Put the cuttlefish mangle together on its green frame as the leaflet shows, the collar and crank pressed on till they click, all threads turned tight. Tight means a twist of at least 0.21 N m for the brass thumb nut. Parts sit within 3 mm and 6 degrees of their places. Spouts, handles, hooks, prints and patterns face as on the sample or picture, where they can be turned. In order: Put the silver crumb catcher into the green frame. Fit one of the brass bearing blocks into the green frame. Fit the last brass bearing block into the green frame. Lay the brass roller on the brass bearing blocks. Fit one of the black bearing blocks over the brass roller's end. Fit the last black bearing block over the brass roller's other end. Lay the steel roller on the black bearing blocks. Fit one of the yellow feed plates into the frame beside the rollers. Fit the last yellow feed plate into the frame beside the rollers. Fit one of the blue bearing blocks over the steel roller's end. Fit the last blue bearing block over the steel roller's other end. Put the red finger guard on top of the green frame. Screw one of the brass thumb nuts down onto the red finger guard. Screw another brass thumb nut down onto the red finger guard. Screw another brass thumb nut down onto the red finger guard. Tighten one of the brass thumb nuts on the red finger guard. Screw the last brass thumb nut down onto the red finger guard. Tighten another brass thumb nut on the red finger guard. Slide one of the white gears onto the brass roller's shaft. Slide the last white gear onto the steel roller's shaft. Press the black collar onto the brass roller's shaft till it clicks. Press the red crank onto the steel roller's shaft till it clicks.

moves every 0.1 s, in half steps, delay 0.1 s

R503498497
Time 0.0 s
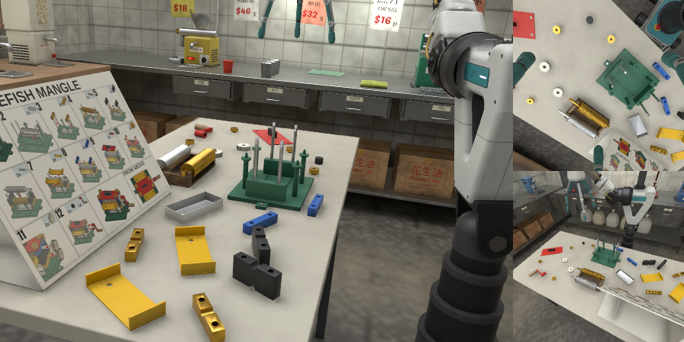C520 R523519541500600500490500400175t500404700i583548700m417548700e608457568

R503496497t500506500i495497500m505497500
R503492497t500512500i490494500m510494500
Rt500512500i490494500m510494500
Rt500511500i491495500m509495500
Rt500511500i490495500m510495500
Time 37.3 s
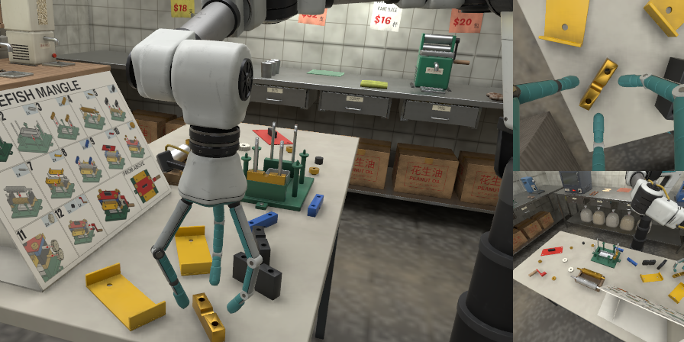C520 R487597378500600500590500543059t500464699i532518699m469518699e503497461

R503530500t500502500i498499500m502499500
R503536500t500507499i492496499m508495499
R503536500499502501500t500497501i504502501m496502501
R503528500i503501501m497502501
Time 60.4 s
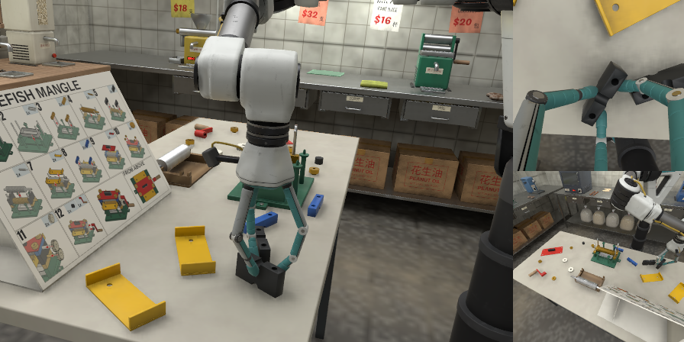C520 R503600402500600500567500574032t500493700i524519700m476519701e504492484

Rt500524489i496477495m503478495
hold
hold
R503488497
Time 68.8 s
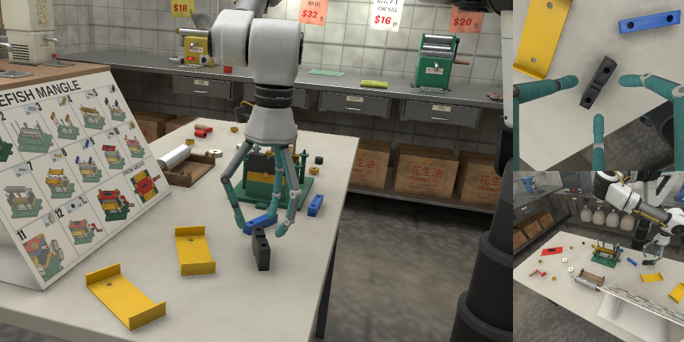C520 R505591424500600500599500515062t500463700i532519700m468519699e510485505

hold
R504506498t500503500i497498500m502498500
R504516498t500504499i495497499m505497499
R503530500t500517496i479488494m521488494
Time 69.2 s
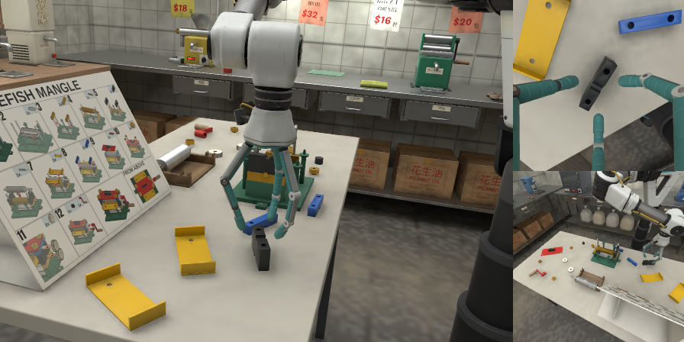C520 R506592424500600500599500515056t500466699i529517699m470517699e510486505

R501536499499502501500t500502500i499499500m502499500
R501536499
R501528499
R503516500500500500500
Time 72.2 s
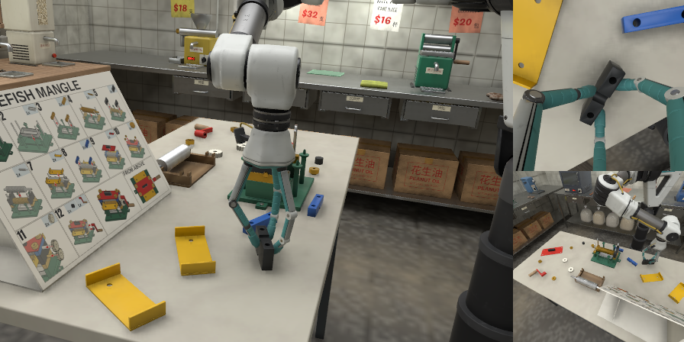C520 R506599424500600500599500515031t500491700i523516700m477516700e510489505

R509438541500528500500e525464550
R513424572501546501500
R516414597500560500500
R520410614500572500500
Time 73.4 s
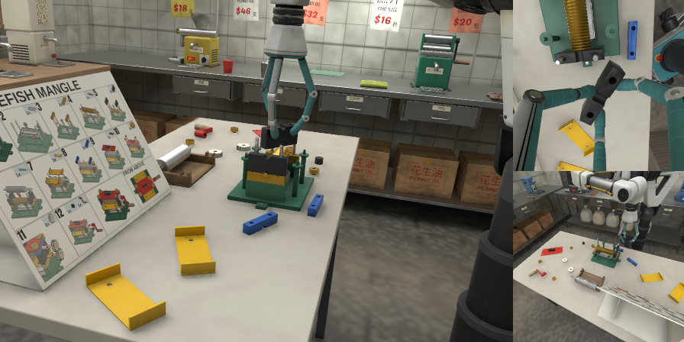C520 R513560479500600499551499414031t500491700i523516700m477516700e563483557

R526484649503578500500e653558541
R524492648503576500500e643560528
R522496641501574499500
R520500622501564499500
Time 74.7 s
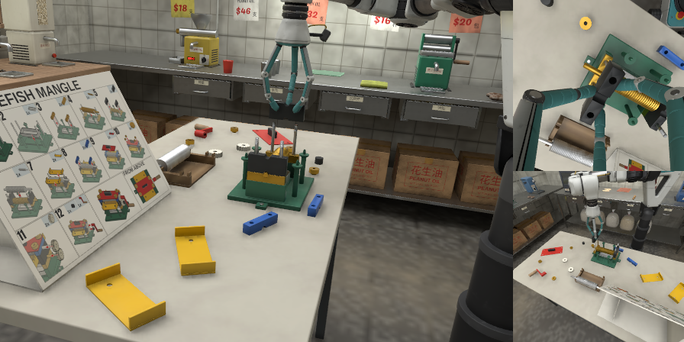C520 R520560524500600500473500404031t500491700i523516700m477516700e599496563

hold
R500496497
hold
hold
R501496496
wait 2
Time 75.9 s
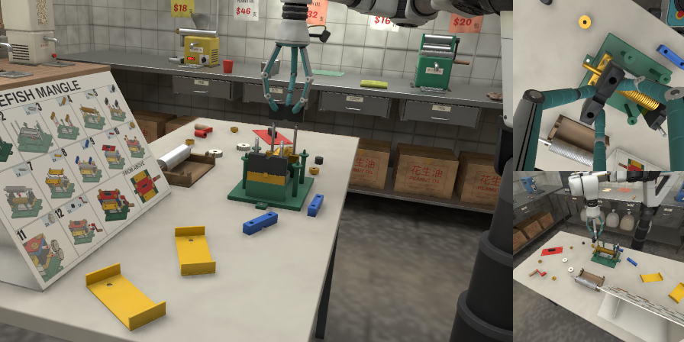C520 R519561524499600499473499404031t500491700i523516700m477516700e600496563

R503516500
R501512499
hold
hold
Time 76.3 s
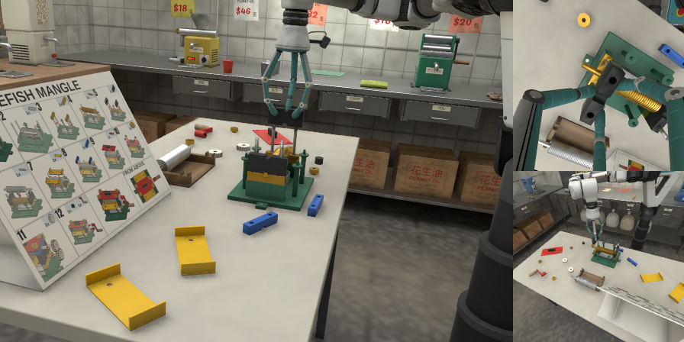C520 R519564524498600498473497404031t500491700i523516700m477516700e601498563

hold
R499504501494500497500
R497512506490500496500
R497518506490500496500
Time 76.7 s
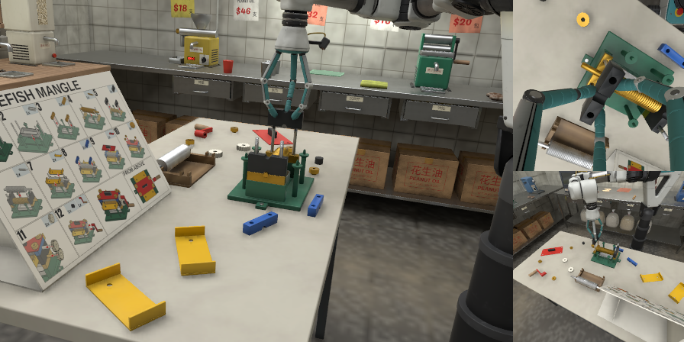C520 R519565524500600495473495404031t500491700i523516700m477516700e601498563

R500518503
R501512499
hold
hold
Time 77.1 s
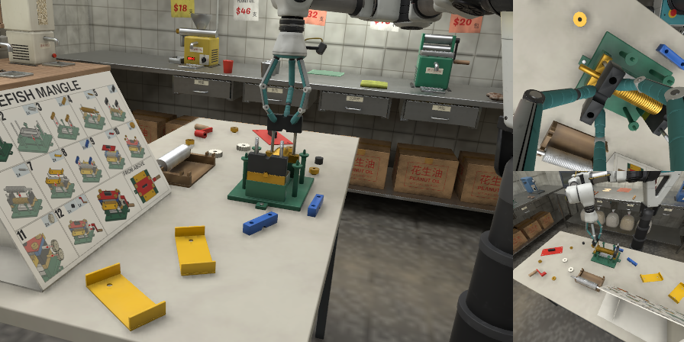C520 R519568525500600492473493404031t500491700i524516700m477516700e601498563

hold
R504502496506500503500
R504510493512500505500
R504524493512500505500
R504534496
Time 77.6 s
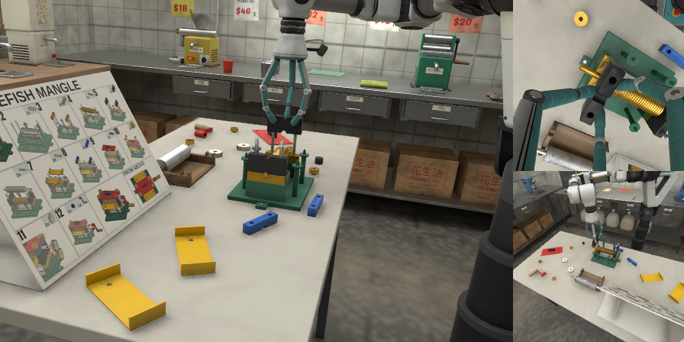C520 R519569524498600496473496404031t500491700i524516700m477516700e601497563

R504538498
R503536500e504508498
R503534500
R503532500
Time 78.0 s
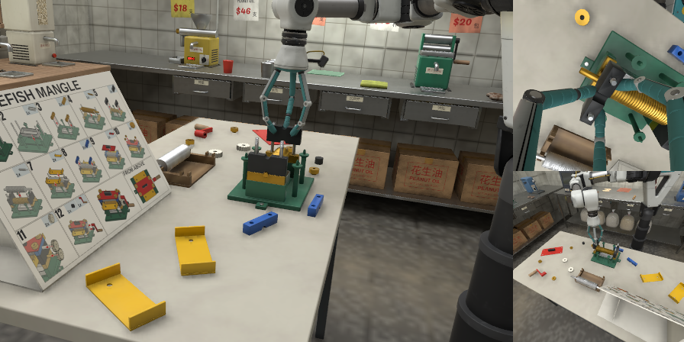C520 R519576524498600498473498404031t500491700i523516700m477516700e601498563

R503528500
R503522500
R503512500
R503504500
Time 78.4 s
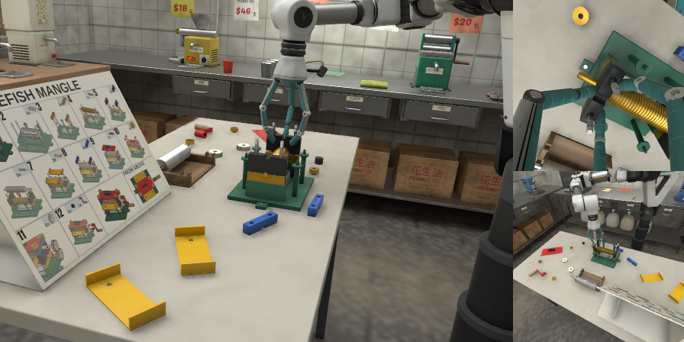C520 R519581524498600498473497404031t500491700i523516700m477516700e601498563

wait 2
Rt500504499i500499500m500499500
R503496500t500500501i500500501m500500501
Rt500499500i501500500m499500500
R501494499t500499500i502499500m498499500
R501486499t500498499i503499499m497499499
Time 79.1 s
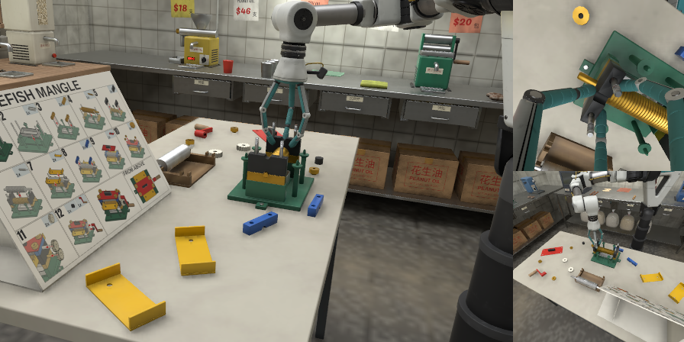C520 R519582525498600498473498404034t500489701i524518700m476518701e601497563

R501472499t500497499i504500499m497500499
R501446499t500488499i508502499m492501499
R491426497500494500500t500479500i513504499m487503499e493504499
R457418499501472499500t500478500i516506499m485506499
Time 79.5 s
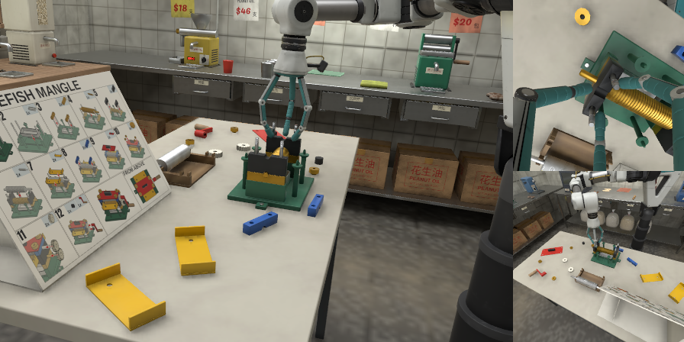C520 R519574525498600498474498404055t500476700i533520700m467520700e601497563

R415428500503448500500t500480500i514507500m487507500
R377460503503424500500i507504500m494504500
R357496504503410500500i501501500m499501500
R352528504503404500500t500499500i497498500m503498500
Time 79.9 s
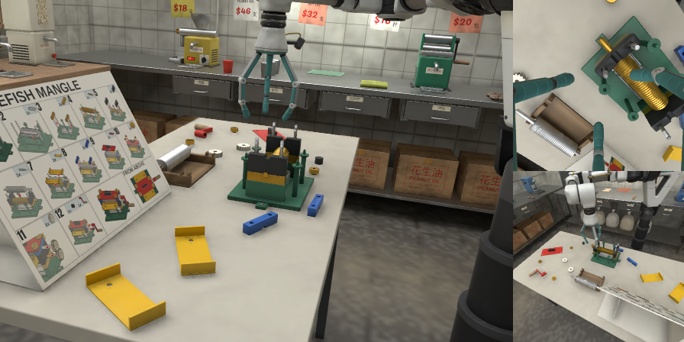C520 R500566526499600498514499401086t500456700i546526699m456526700e582491562

R353546503501402501500i496498500m504498500
R356556503501402501500i496498500m504498500
R359558505503402503500i496498500m504498500e363474442
R362558505502404504500i496498500e369486430
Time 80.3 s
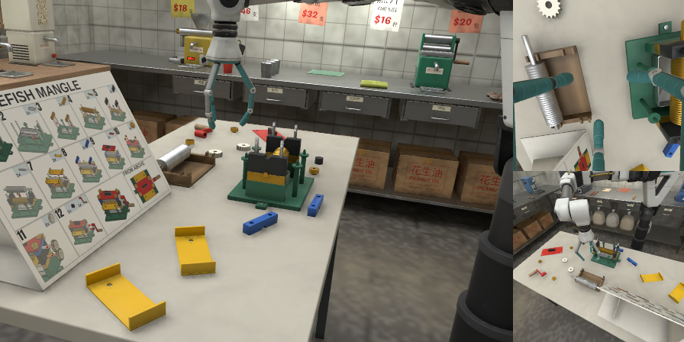C520 R473575526501600499568498427079t500456700i541524699m460523700e556484554

R370556505502410504500e378500425
R395560504502426504500e398516430
R424558503502446504500
R459550503502470504500
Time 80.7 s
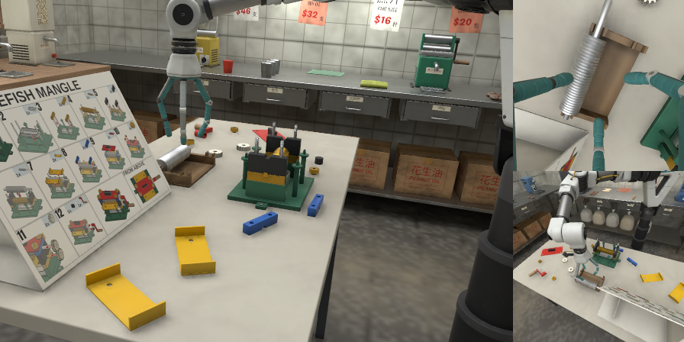C520 R453586527501600499594499467076t500456700i538522699m462522700e537485541

R485536502503486503500
R500520500
hold
hold
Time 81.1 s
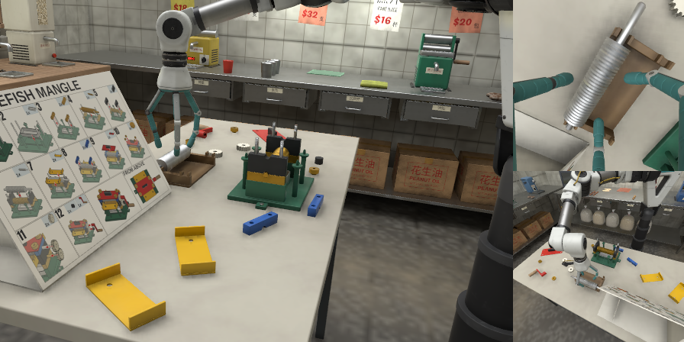C520 R450591527500600500596500473076t500456700i538522699m462522700e534487539

hold
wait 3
R504494498
hold
hold
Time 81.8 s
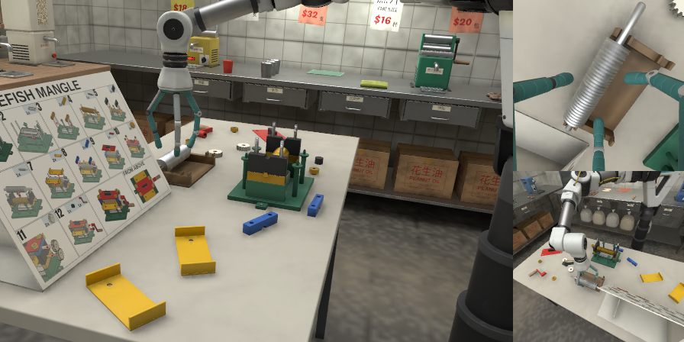C520 R450591527500600500596500473076t500456700i538522699m462522700e534487539

hold
R506506497
R506516497
R506530497
R503536497
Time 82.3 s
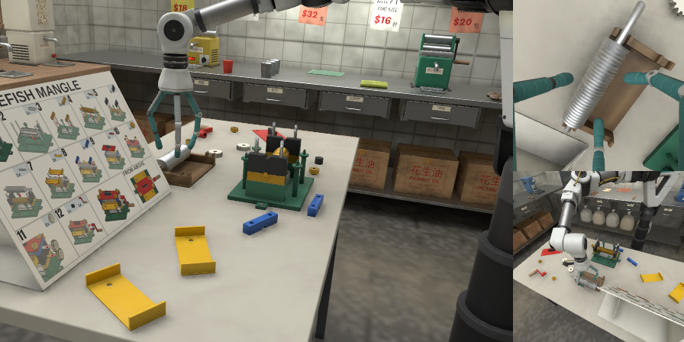C520 R451593527500600500596500473076t500456700i538522699m462522700e534488538

R504534498
R503526497499500501500
R504514498
R503504497
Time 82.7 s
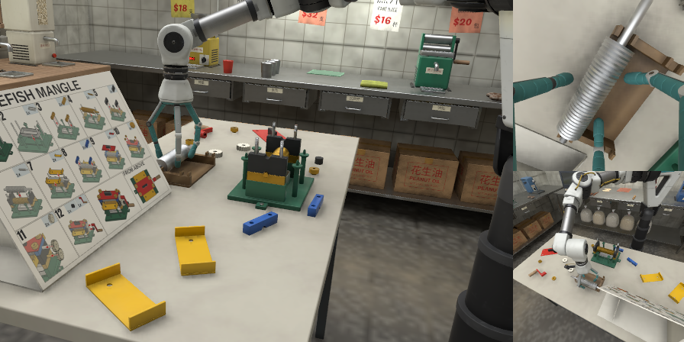C520 R451600527500600500596500473076t500456700i538522699m462522700e533490537

hold
hold
Rt500513500i492495500m507495500
Rt500514502
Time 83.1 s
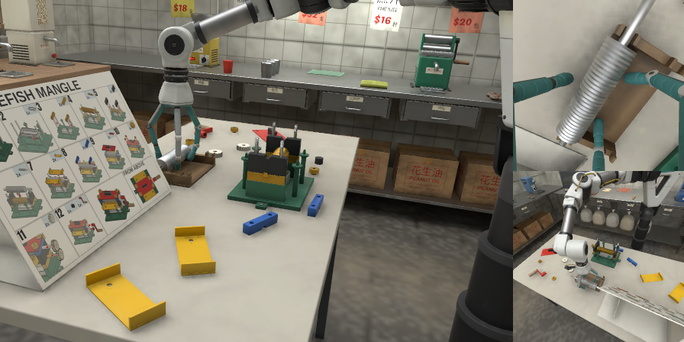C520 R451600527500600500596500473071t500459700i537521699m463521700e533491537

Rt500515501
Rt500515500
Rt500518498
Rt500516498m501499500
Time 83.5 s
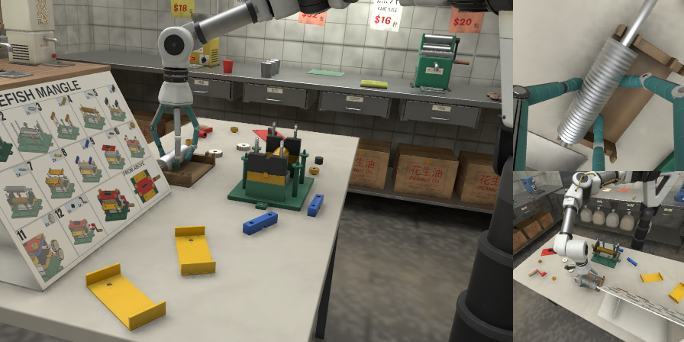C520 R450600527499600500596500473054t500472702i531519699m469519700e533491537

Rm502498499
Rt500514497i500496500m502496498
Ri500495500m502493498
Ri500493501m502492499
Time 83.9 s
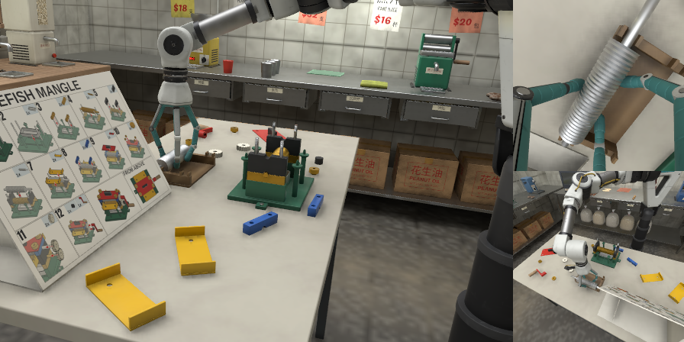C520 R450600527499600500596501473054t500473702i531519700m469519699e533491537

Ri500492500m502490500
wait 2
R507486498
R507474498
R506460497
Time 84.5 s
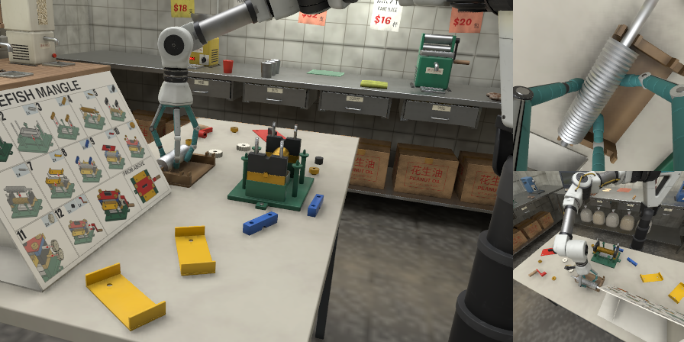C520 R450600527500600500596500473054t500472703i531517700m469518700e533490538

R507444495500500500500
R515432492i499500498m501500499
R533426487
R560424476i499499498m502498499
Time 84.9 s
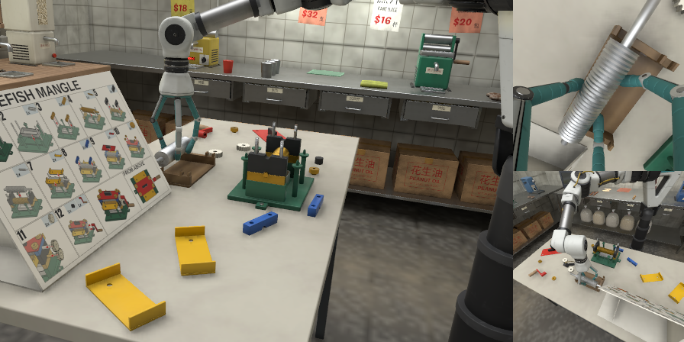C520 R452592527500600500596500473054t500475702i531521700m469521700e537486541

R587426468i499493498m503492498
R603428462i498489498m503487498
R609430459i498485499m503483498
R607430458
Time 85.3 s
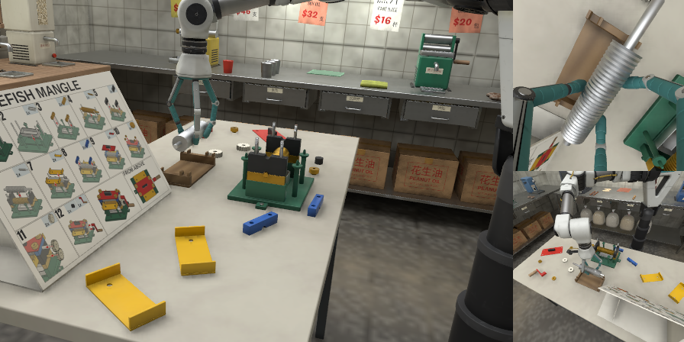C520 R466580522499600500596501473053t500475702i531520698m469521699e551483551

R609432456
R610434458i500500501m501500501
R610436458501500499500i500501502m501501501
R614446456m502500501
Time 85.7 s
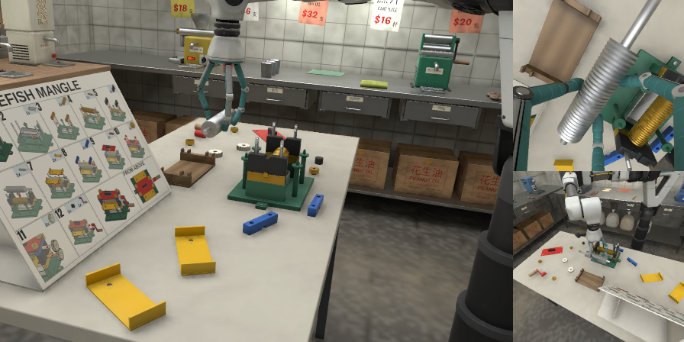C520 R486569515499600500596501473054t500474702i531520700m468521700e566485558

R617458456i499495500m503494499
R614480456500500497500i499490498m503488498e567528516
R606498459i498485496m503483496e563532512
R581526469
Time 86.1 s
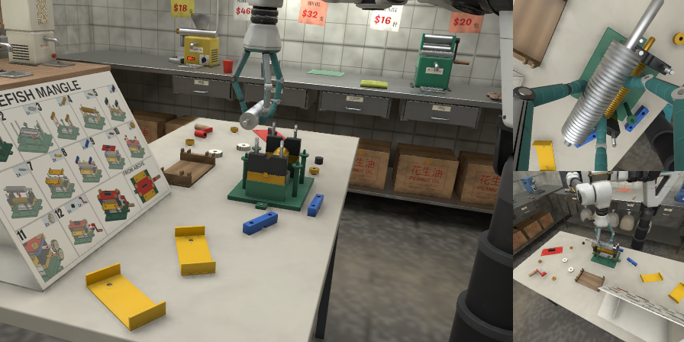C520 R506563507499600501596501473054t500476702i531521700m469522700e578490561

R553542478
R528546488i500500501m500499501
R514534494
R506516497i499500502m501499502
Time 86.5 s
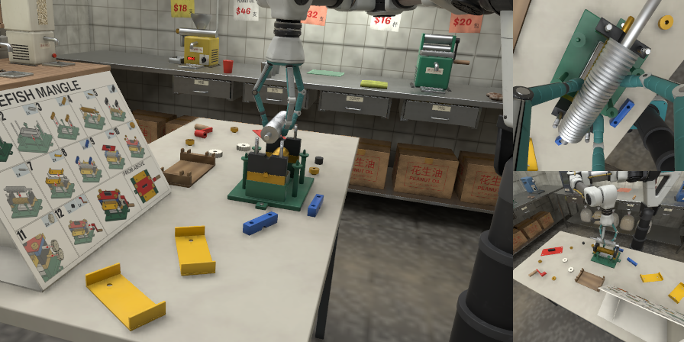C520 R515571504500600501596500473054t500475702i531521700m468521700e581491562

Ri499494500m502493500
Ri499488499m503488499
Ri499484497m504483496
hold
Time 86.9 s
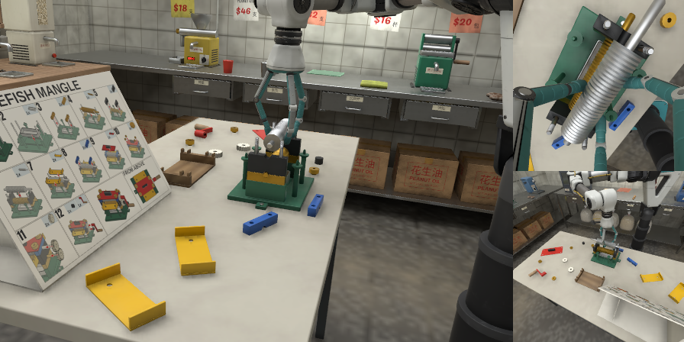C520 R515573504500600501596500473054t500475702i531521701m469521701e581491562

hold
R500498500496498502500
R496504502493498502500
R496512502493498502500
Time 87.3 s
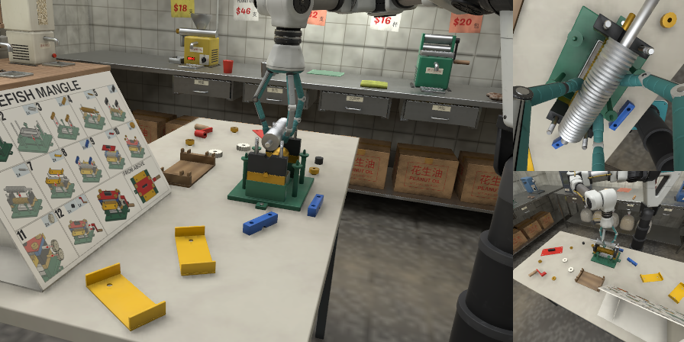C520 R515573504500600499596500473053t500472703i531517700m469517699e582491562

R499514501496498502500
R501518499
R503520497
R503520497
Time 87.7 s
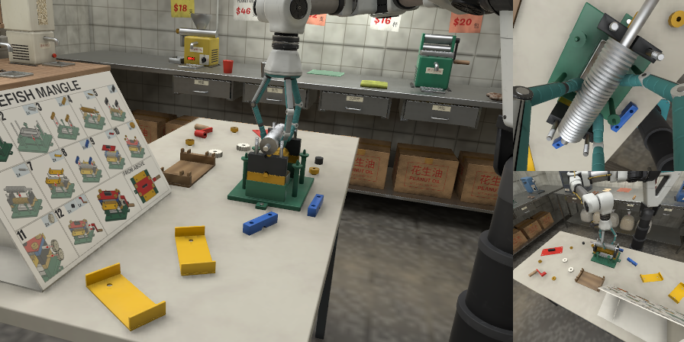C520 R514577504500600496597499474053t500472703i532516700m469517699e583492562

R503516497
hold
R501504499i499503501m499500501
Ri498506501
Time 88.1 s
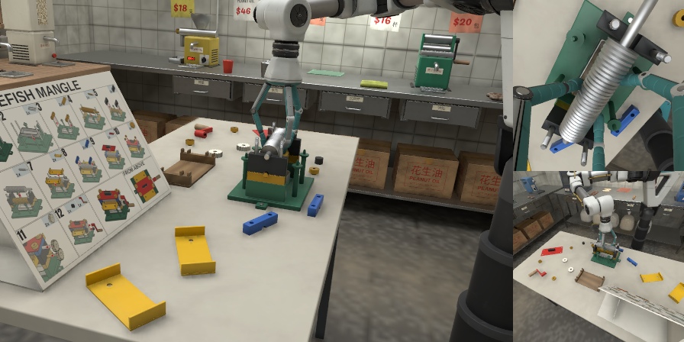C520 R514580504499600497597500474052t500473703i532515699m470518699e582491562

Ri497507500m498498501
Ri498500499m499492500
R504492498i499493498m501487499
R506486497i500487498m502483498
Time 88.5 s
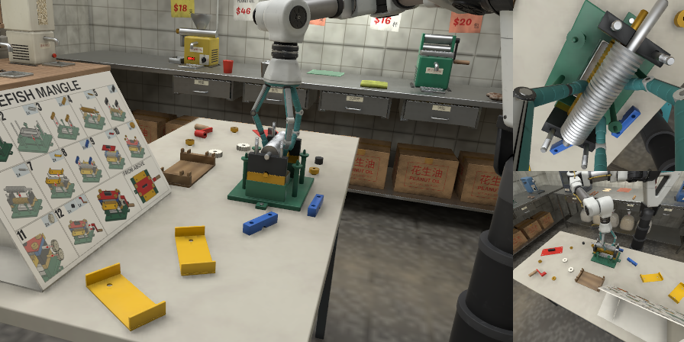C520 R514581504499600496597500474054t500478702i530524700m467523701e582491562

R504478498
R503468497i501494500m502496498
R503462497i502494501m503496498
R504464496i502493501m505496498
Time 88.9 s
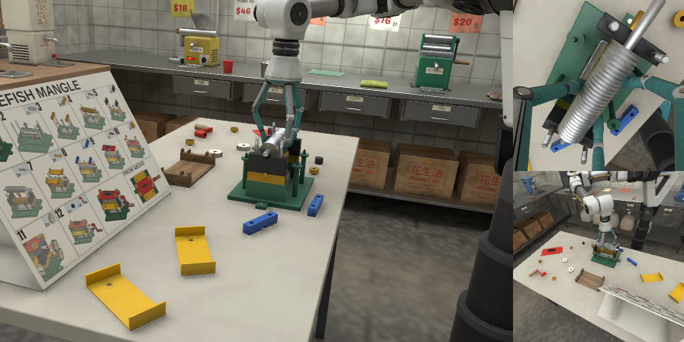C520 R514578504499600496597500474054t500475702i531520699m468520700e583491562

R504468498i501490500m504492498
R504478498i499489499m503488498
Ri498488498m502485499
hold
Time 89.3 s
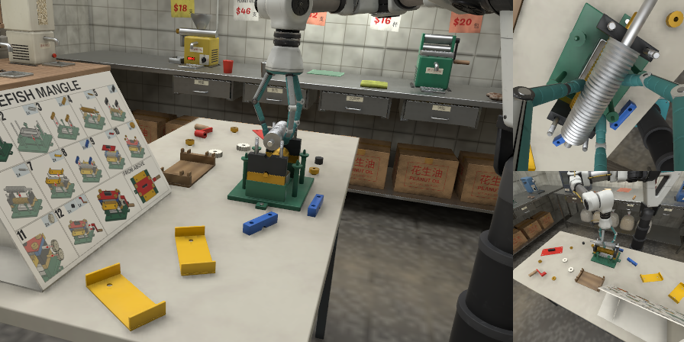C520 R514574504499600496597500474053t500474702i533518701m470520699e584491562

hold
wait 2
R503494497
R501494496
hold
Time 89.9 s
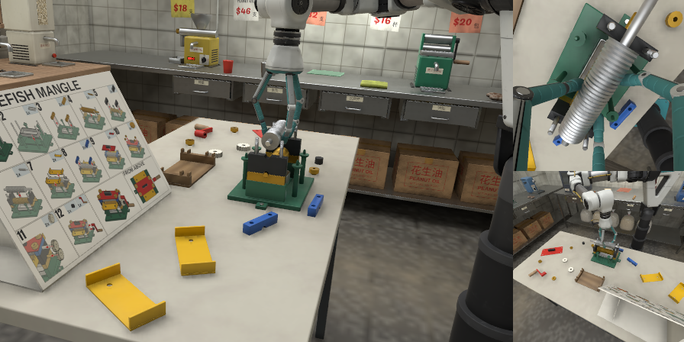C520 R514574504499600496597500474053t500473703i532516700m470518699e583491562

hold
hold
R507498495501502501500
R508504494503506500500
R508510494
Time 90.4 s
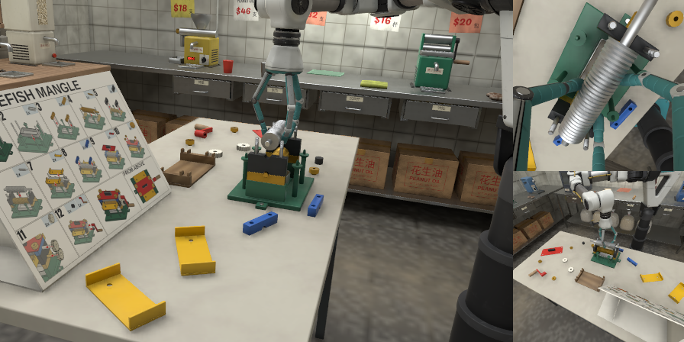C520 R515574504499600497596500474053t500473703i532516700m470518699e583491562

R506514497
R504518498
R504520498
R503518497
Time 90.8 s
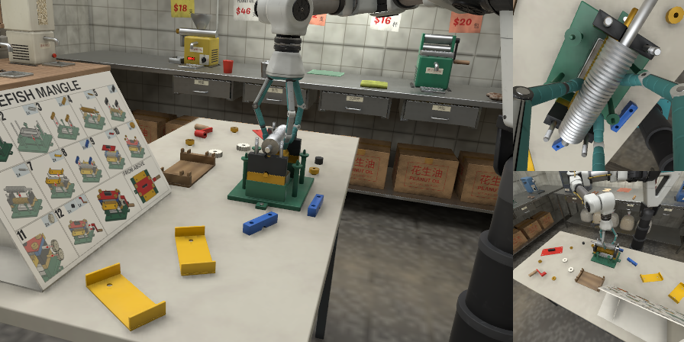C520 R515578504500600498596500472053t500473703i532516700m470518699e582491562

R503514497
R503506497
hold
hold
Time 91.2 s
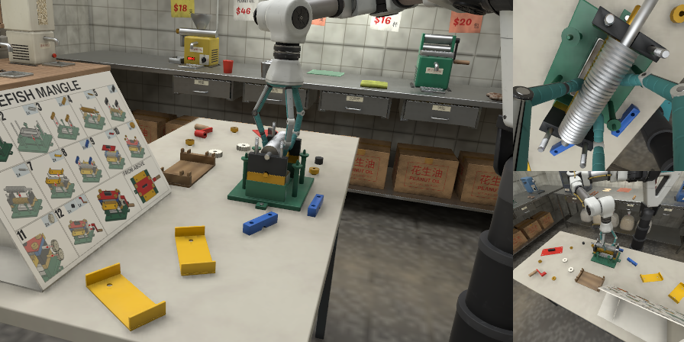C520 R515581504500600498596500472053t500473703i532516700m470518699e582491562

R501498499
hold
R501502499t500511498i499502500m499500500
R503500497t500504499i500501500m499500500
Rt500499500i501499500
R504496498t500497500i502498500m499499500
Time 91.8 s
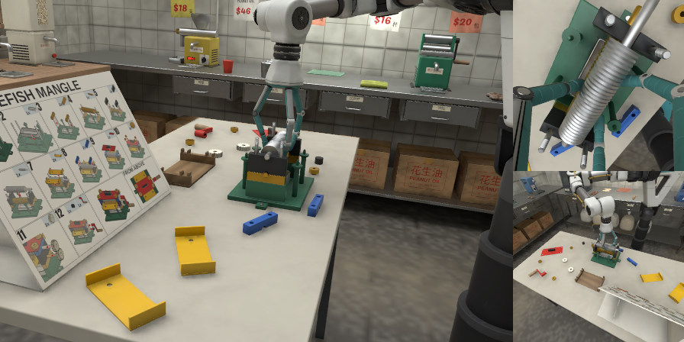C520 R515581504500600498596500472054t500473702i532518700m469519699e581491562

R504494498t500497500i503499500m498500500
R501486499t500497500i503501500m497501500e510508501
R501472496t500495499i506503500m495502500e510510501
R495450487500498500500t500488498i510507500m491505500
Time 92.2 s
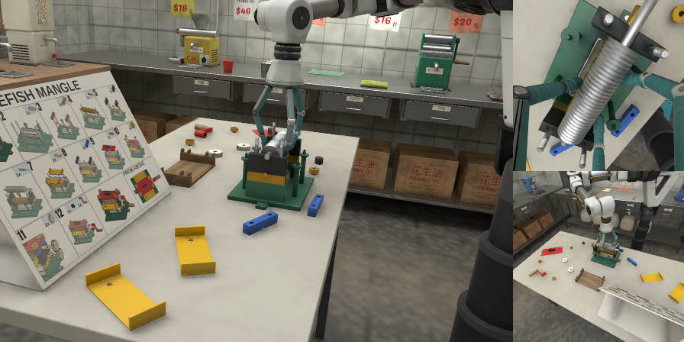C520 R515580504500600498596500472060t500469703i534518700m467520699e582491562

R488432472500496500500t500485498i515510499m487507500
R470422445501490501500t500484498i514510499m486508500
R451422414501484501500t500486499i513508500m485508500
R438432391503480500500t500486499i512507500m485508500
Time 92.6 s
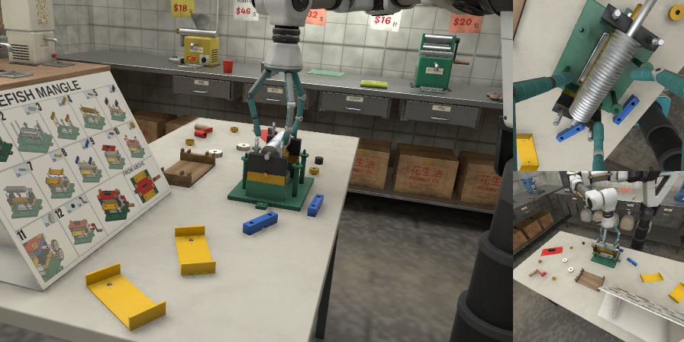C520 R512569498499600498597500475097t500450700i551529699m452528700e572488560

R429448377501478499500t500485500i513508500m484509500
R427476370501476499500t500484500i514508500m485509500e357442430
R426504368500476500500t500484500i514508500m486509500e364450417
R429532371500476500500t500484500i514508500m486508500e370464404
